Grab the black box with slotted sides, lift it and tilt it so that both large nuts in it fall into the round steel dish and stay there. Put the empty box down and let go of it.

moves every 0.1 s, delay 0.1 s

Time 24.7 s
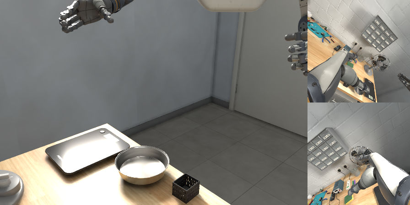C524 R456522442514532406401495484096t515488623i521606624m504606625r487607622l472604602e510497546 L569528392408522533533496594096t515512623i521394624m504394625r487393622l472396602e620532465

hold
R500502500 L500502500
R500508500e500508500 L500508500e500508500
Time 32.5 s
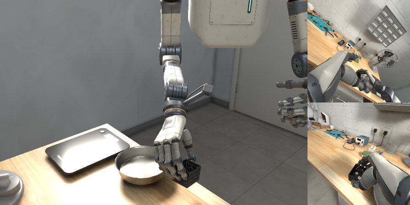C524 R518605392530584455446476419048t516514624i521578626m504575626r488572621l473573609e514561501 L569556392408522533533496594096t515512623i521394624m504394625r487393622l472396602e620560465

R489491506504498508500t499515498r500499500e476499503
R484489510506496512500e468496503
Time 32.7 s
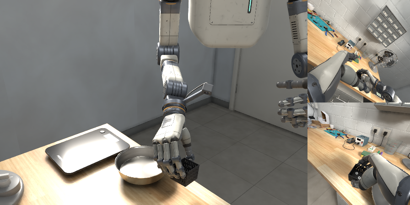C524 R515603394526587458449476418048t516514624i521578626m504575626r488572621l473573609e509560501 L569556392408522533533496594096t515512623i521394624m504394625r487393622l472396602e620560465

R479487513508496514500e468495503
R477488514509496516500e477495503
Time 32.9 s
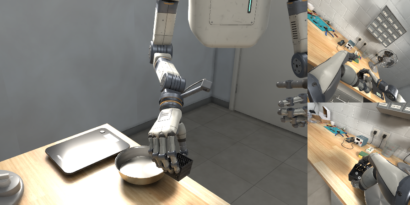C524 R510600397518592464454475415048t516514624i521578626m504575626r488572622l473573609e502559502 L569556392408522533533496594096t515512623i521394624m504394625r487393622l472396602e620559465

R477491514509496516500e483496502
R477493514509496516500
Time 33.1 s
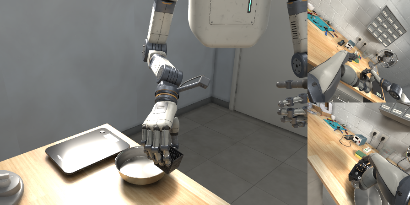C524 R505598400507595471460476412048t515514624i521578626m504575626r488572622l473573609e498558503 L569556392408522533533496594096t515512623i521394624m504394625r487393622l472396602e620559465

R477495514510496516500
R479497513509496516500
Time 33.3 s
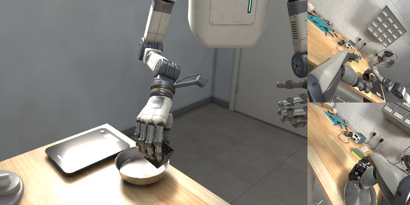C524 R500597403497598478465478409048t515514624i521578626m504575626r488572622l473573609e495557503 L569556392408522533533496594096t515512623i521394624m504394625r487393622l472396602e620560465

R480499512509496516500
R481502511509497516500
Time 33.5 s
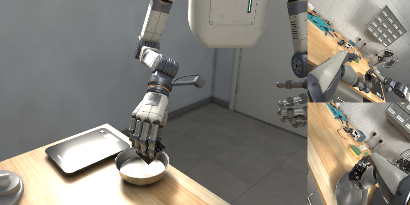C524 R495597406485598484470481407048t515514624i521578626m504575626r488572622l473573609e492556503 L569556392408522533533496594096t515512623i521394624m504394625r487393622l472396602e620560465

R483503510509497516500
R485505509509496517500
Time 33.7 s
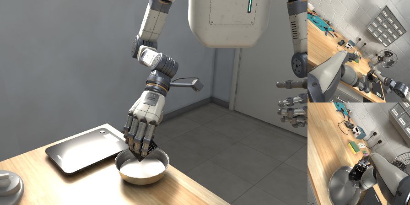C524 R491598409474596491474484405048t515514624i521578626m504575626r488572622l473573609e490556502 L569556392408522533533496594096t515512623i521394624m504394625r487393622l472396602e620560465

R486506508509496516500
R488507507509497516500
